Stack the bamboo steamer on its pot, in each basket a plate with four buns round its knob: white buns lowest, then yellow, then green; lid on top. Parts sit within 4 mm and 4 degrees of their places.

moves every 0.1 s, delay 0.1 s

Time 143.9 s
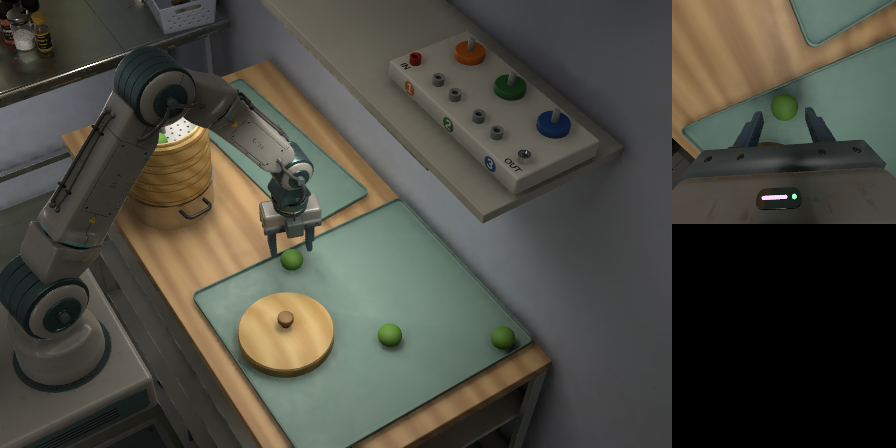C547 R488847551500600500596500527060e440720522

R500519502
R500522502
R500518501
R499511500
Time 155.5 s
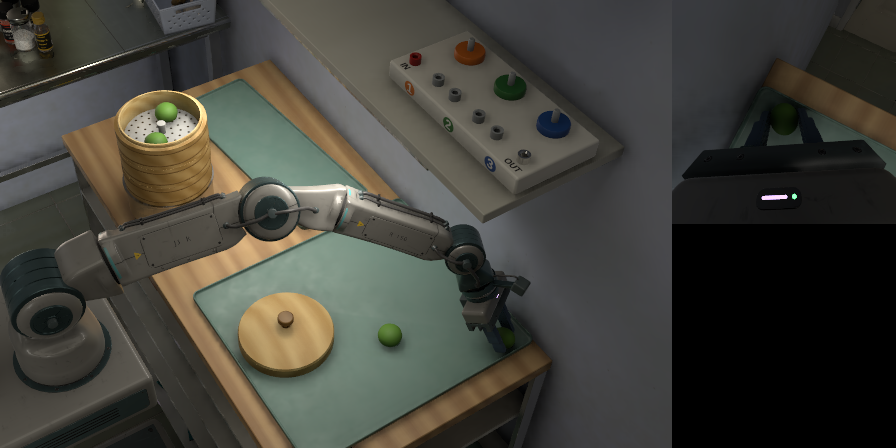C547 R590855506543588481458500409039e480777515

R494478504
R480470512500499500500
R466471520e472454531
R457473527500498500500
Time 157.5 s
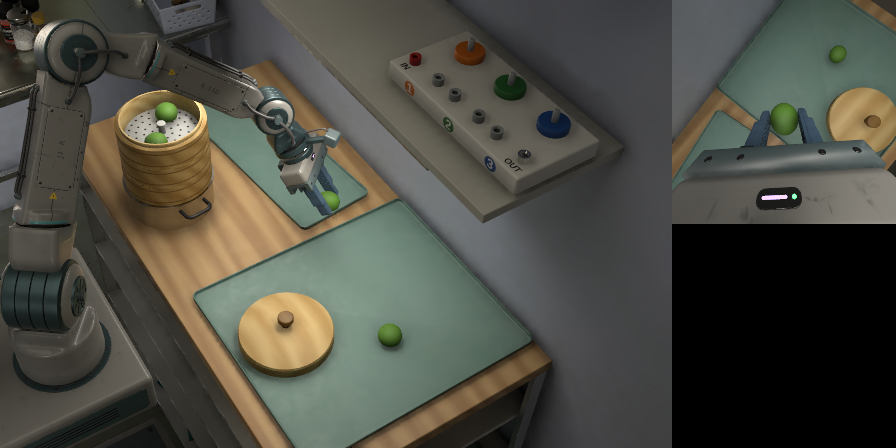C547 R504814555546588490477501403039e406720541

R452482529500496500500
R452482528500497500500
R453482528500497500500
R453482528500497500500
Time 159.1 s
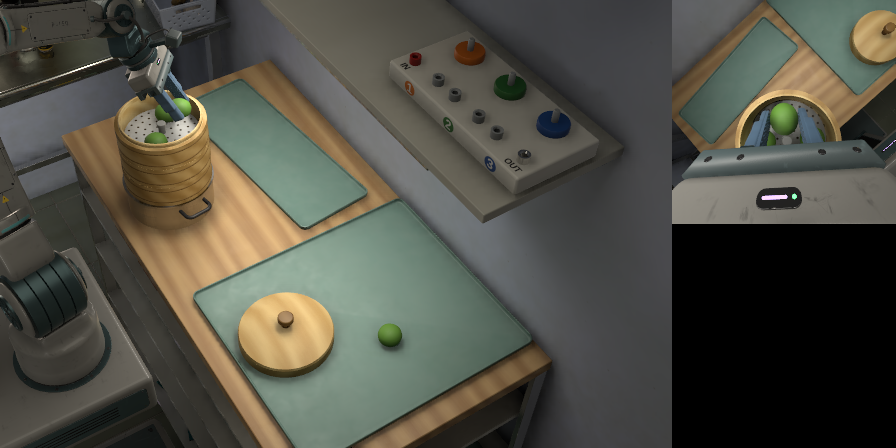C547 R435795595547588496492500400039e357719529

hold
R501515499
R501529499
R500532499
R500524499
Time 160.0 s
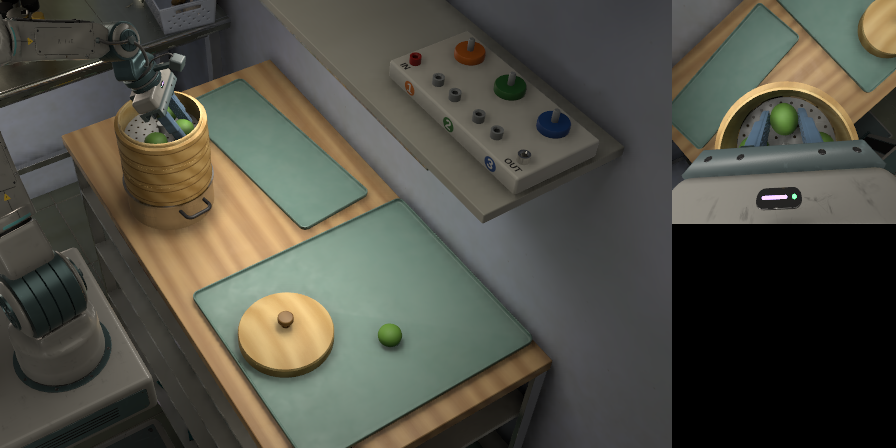C547 R435808595547588496492500400048e356723534

hold
hold
hold
R501483499
R503467498
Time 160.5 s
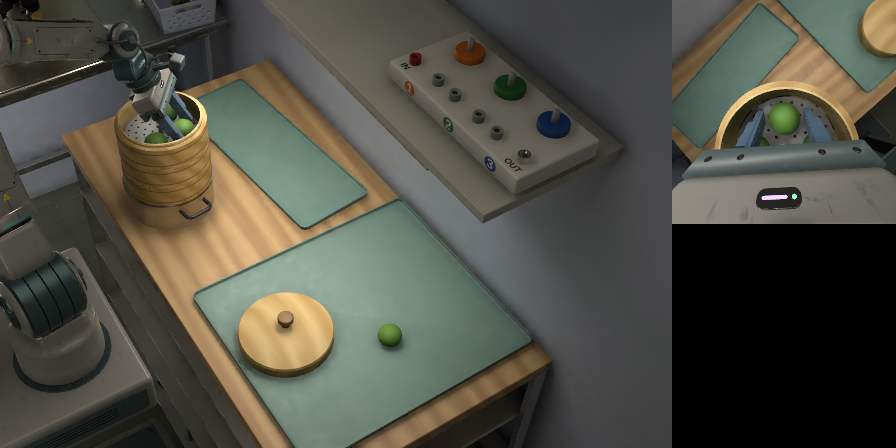C547 R435808595547588496492500400055e356723534

R512462489
R522470480
R533485470500500501500
R540498464501500503505
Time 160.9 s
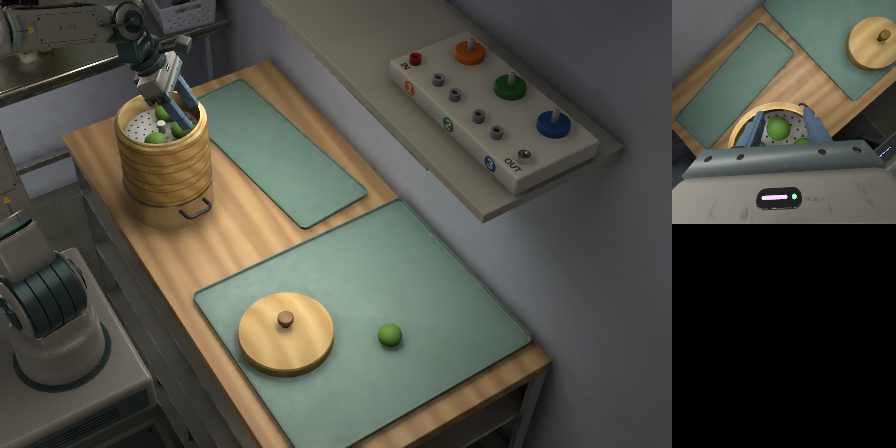C547 R441794589546589496492500400055e359716527

R543507462501500505500e529485492
R542512462501500506500e532488495
R540516463500500506500e535490497
R540519463500500506500
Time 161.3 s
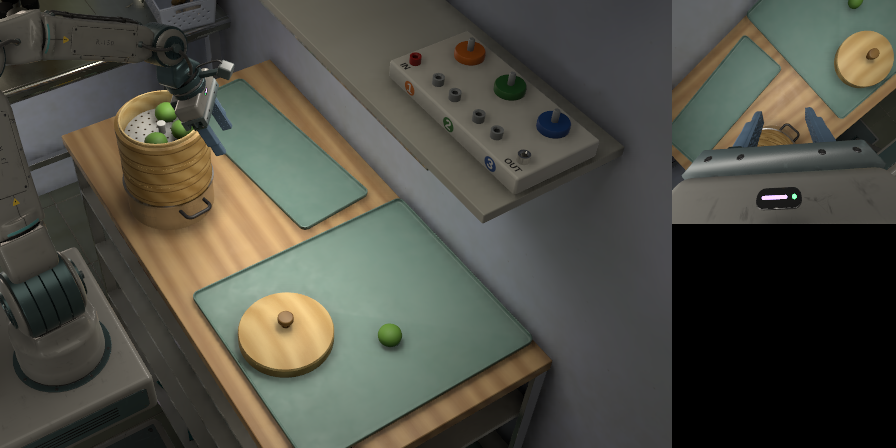C547 R458797574540592497492500400060e371710524

R541520464501500506500
R540521464501500506500
R539522464501500506500
R539522464500500506500
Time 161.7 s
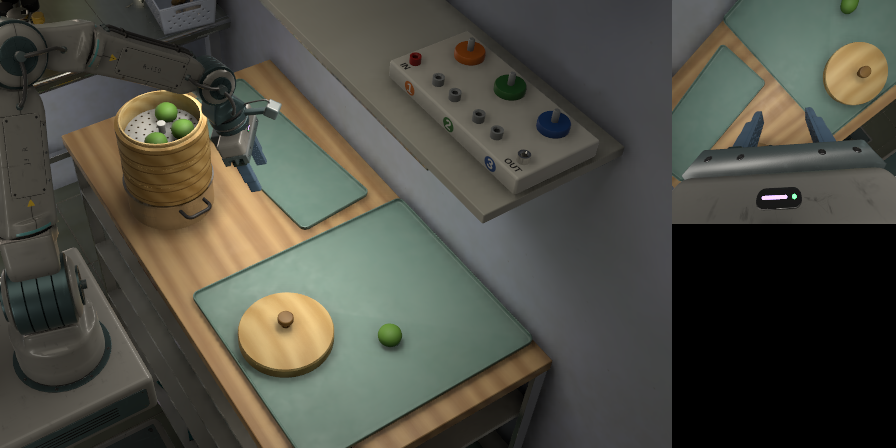C547 R475806559531595498492500400060e388707523

R539523465500501506500
R539524465501501506500
R539524465501500506500
R540524464501500505500
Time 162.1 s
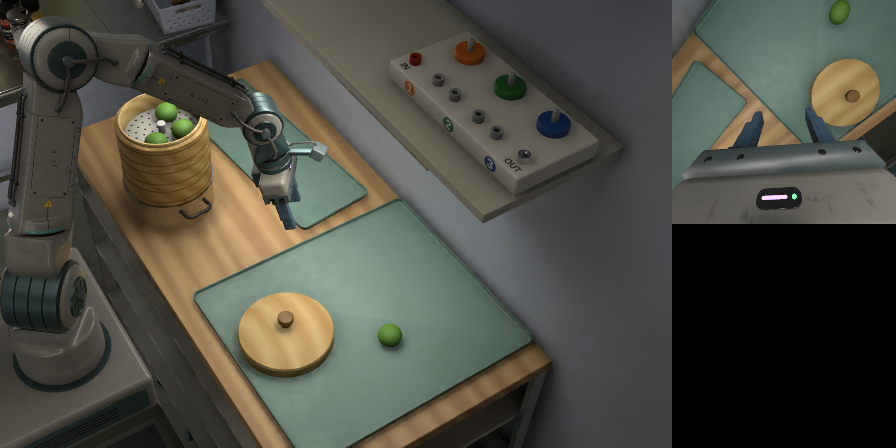C547 R492816545522598498492500400060e406709526

R539524464501500505500
R539524465501500506500e548519501
R539524465501500506500
R539524465501500506500
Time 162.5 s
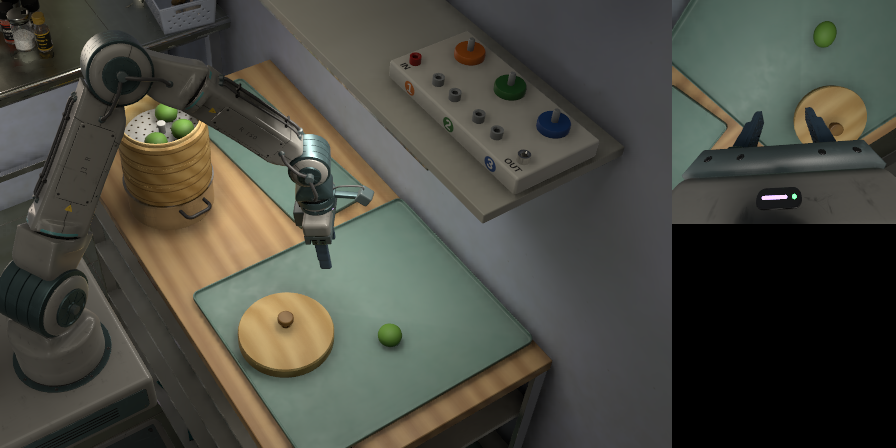C547 R508826530513599499492500400060e426716527

R539524464500500506500
R539524464500500506500
R538525465501500505500
R536526467501500505500
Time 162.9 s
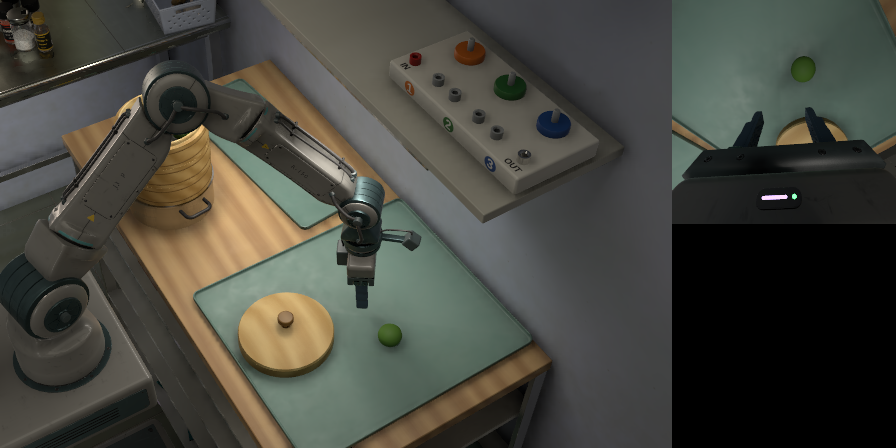C547 R524837516504600499492500400060e447727524

R529526473
R520525482500500501500
R509515492
R503505497
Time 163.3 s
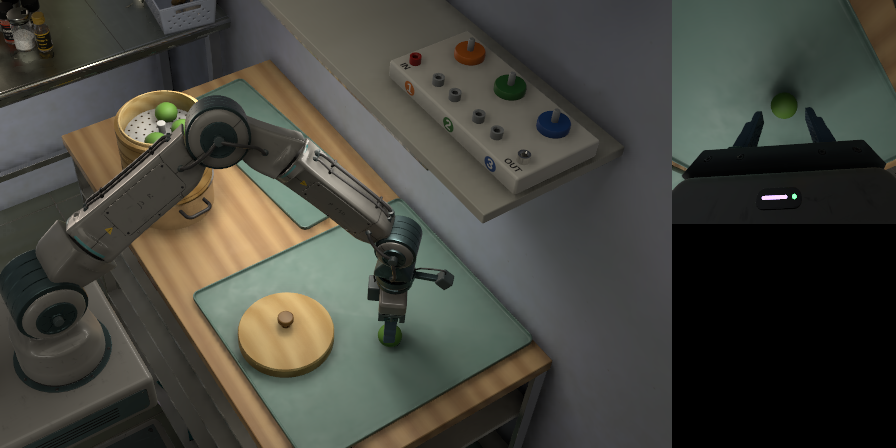C547 R535847506500600500492500400060e462739519

hold
hold
R500509501e503507504
R501519502
R501522502
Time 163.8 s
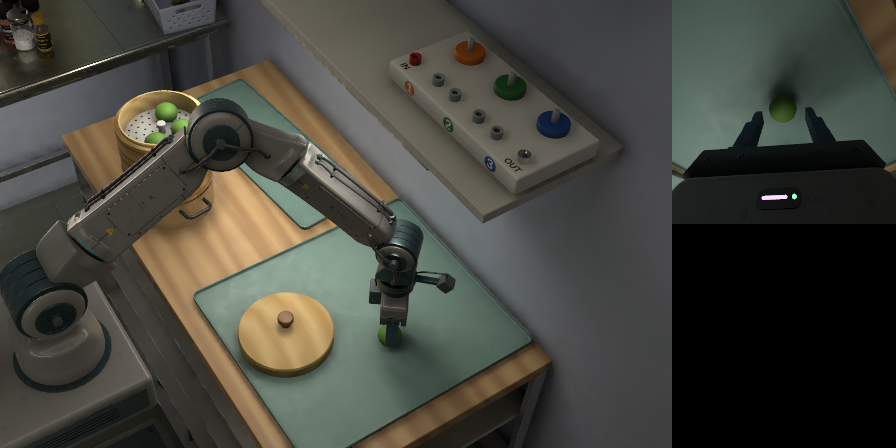C547 R536849506500600500492500400060e464741519

R500518501
R499511500
hold
hold
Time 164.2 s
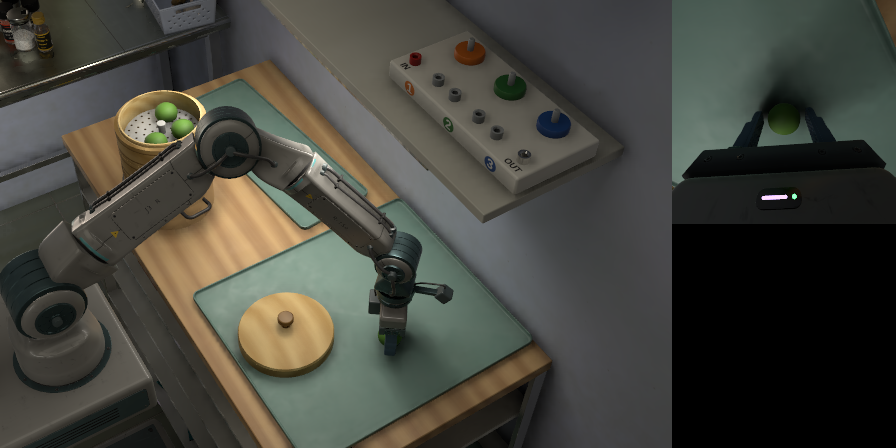C547 R536856506500600500492500400060e466745520

R500500499500500500478
hold
R500500500
hold
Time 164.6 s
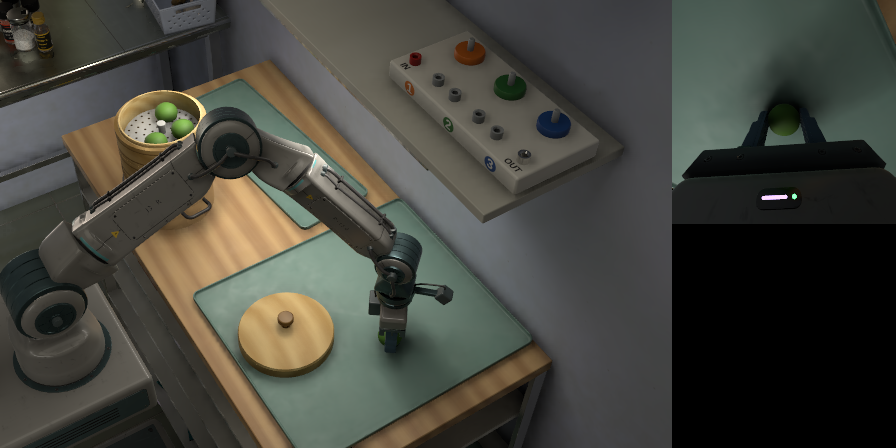C547 R536857506500600500492500400043e466745519

hold
hold
hold
R499489501
R496478503
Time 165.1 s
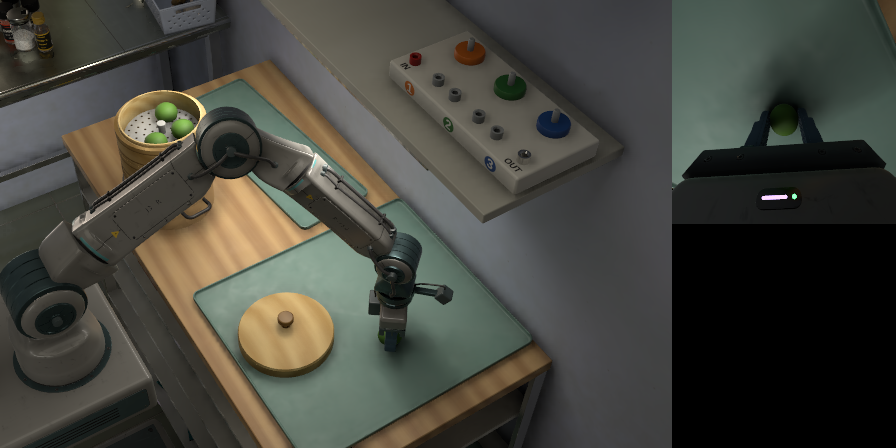C547 R536857506500600500492500400039e466745519

R486467511
R475464519
R466464525
R462468527500500501500e462470513
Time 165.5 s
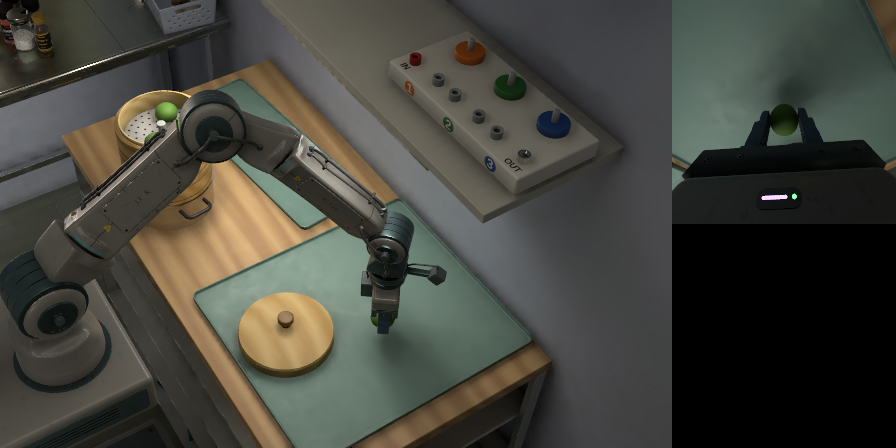C547 R530845510501600500492500400039e458736521

R461472529e461473513
R460474531
R459475531
R458476530
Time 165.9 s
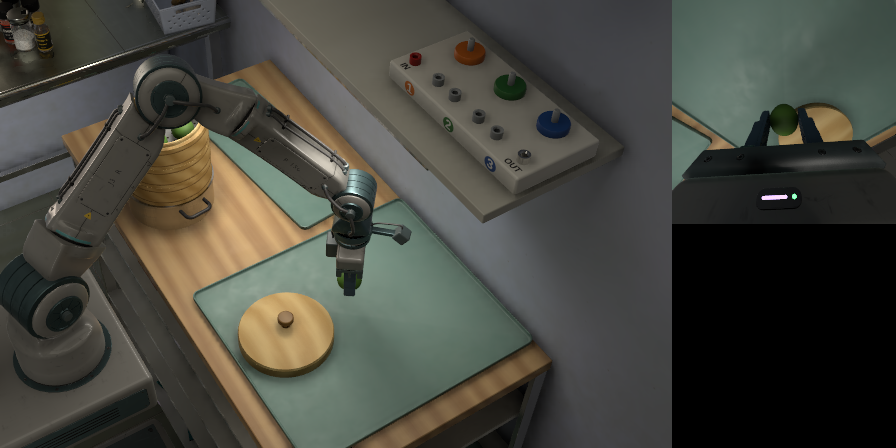C547 R514832522500600500492500400039e442723525

R458477531
R458478531
R459478531
R459477531e462484495
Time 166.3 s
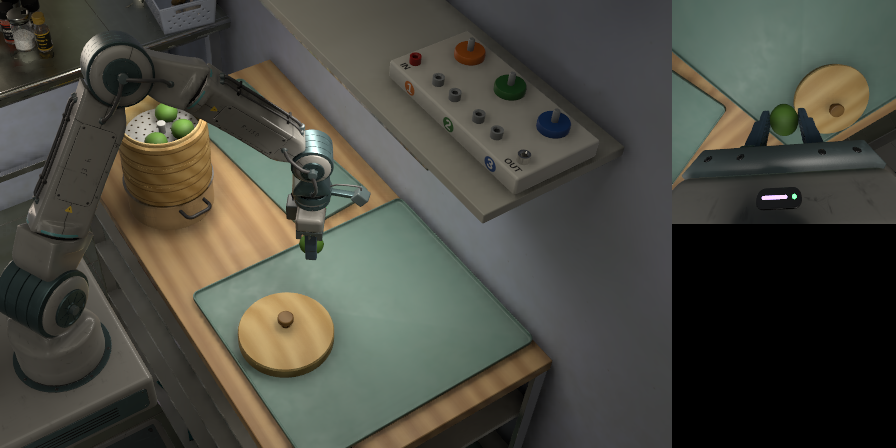C547 R496823535500600500492500400039e424714525

R459477531e463486493
R458477531
R458477531
R458477531
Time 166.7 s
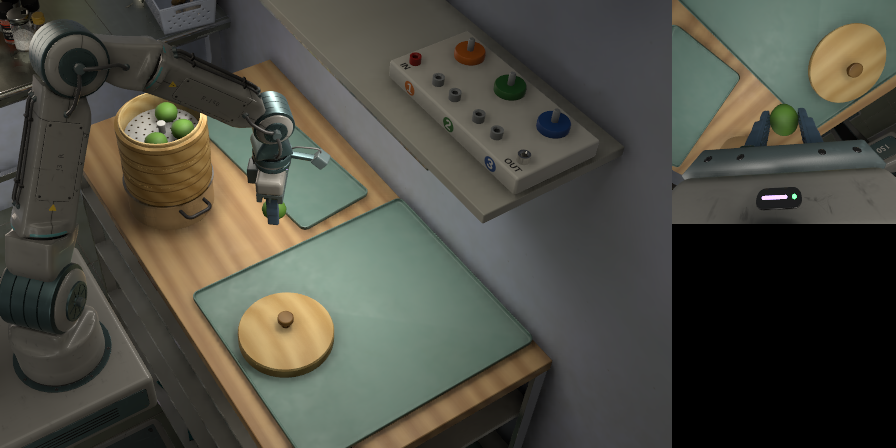C547 R479813548501600500492500400039e409707521

R458478531
R459478531
R458478531500500501500
R458479531
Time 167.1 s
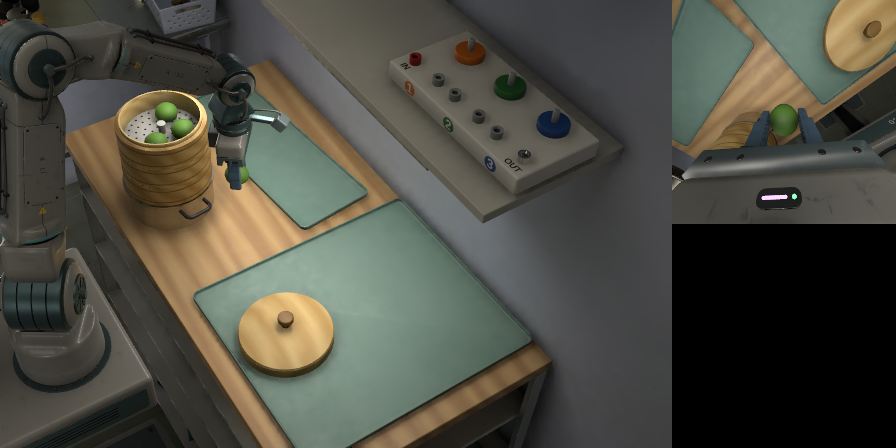C547 R462804560501600500492500400039e399703514

R457480532e484497494
R457481532e484498497
R457482532
R457483532
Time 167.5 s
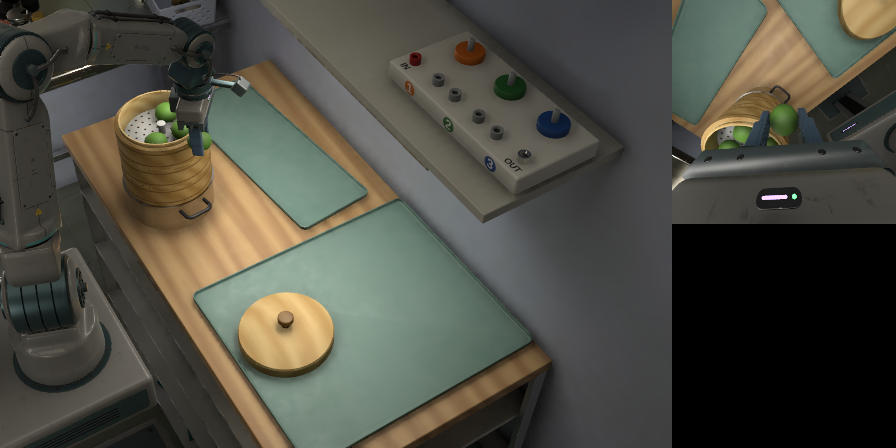C547 R443795573500600500492500400039e392701511

R456486533
R455490533
R456497533
R460504530
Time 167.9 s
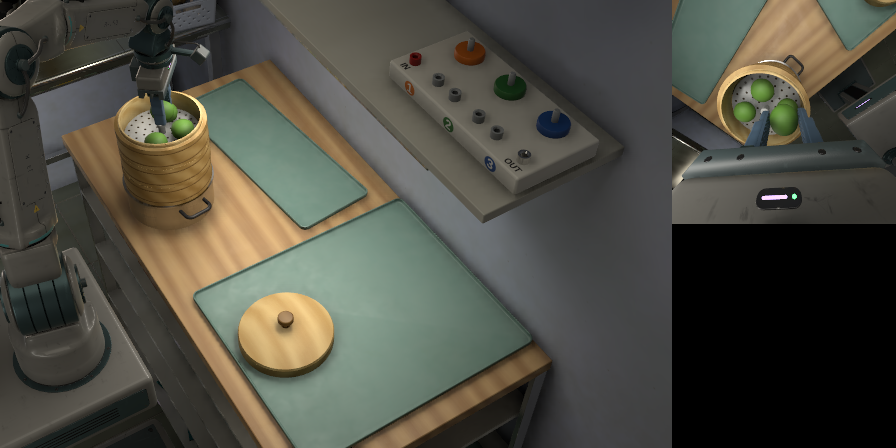C547 R425789587501600500492500400039e387702512

R471515522
R483521512
R494515504
R499505501
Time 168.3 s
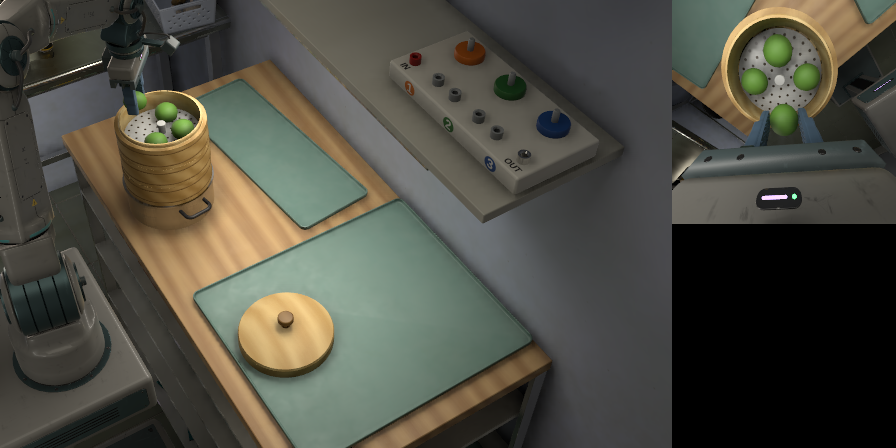C547 R412794596501600500492500400039e382705519

Re497501502
hold
hold
R501516499
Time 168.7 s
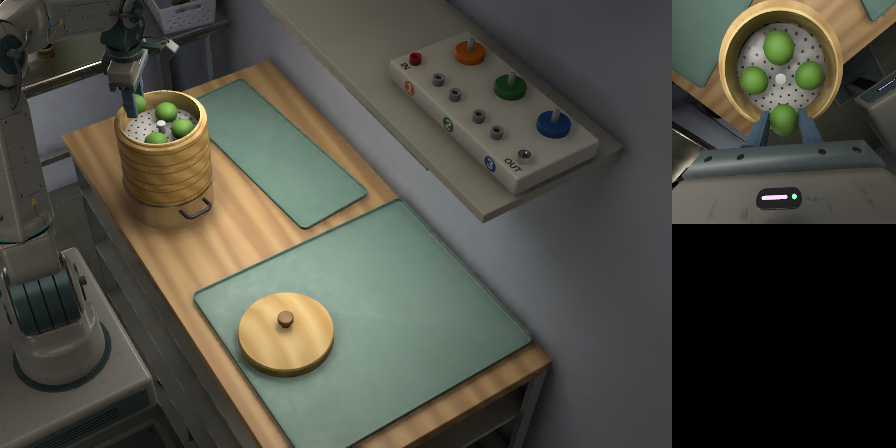C547 R412796597500600500492500400039e381706520

R501531500
R501534501
R500526500
R500515499
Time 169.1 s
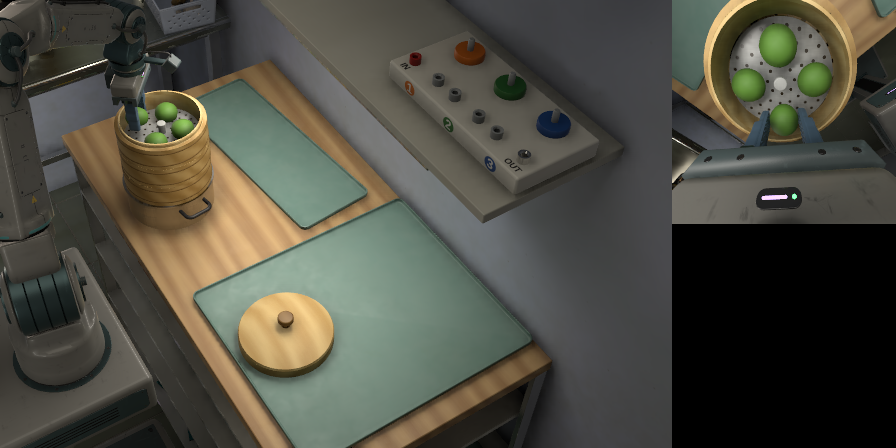C547 R412805597500600500492500400039e380708524

R500506500500500500516
hold
hold
R500499499
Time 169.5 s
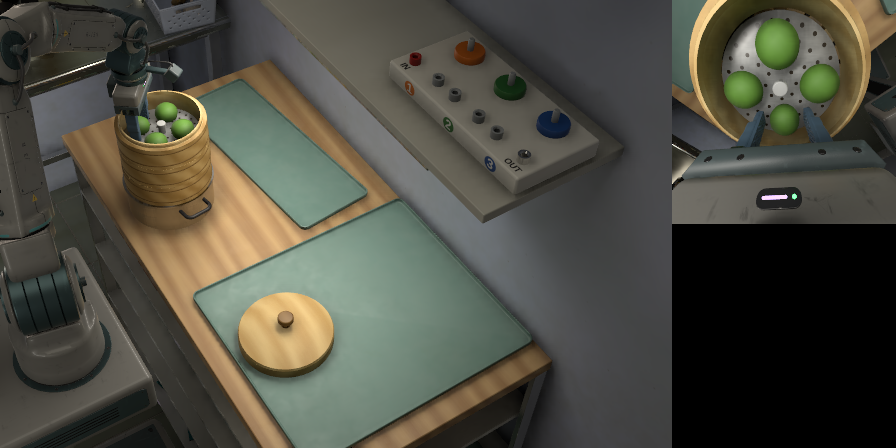C547 R412809597500600500492500400055e380709526

hold
hold
hold
R500484500
R502468498
